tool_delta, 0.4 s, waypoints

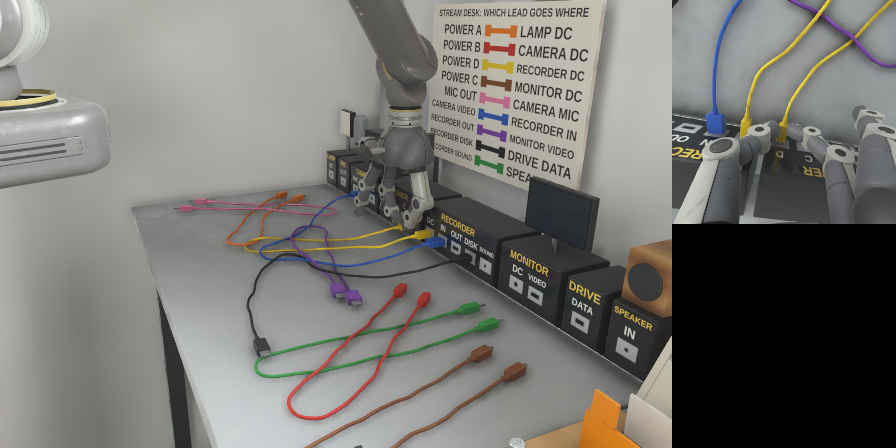R 123 356 1023, 1 100 1, -54 0 84, 7, tips 0 -17 175, 30 98 176, 0 13 177, -30 95 176. Base. Camera 1267, 0 34 94, 100 0 0

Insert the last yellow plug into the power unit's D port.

R488498500500499497493t500519491i500497501m500470485r500500500 B500500500
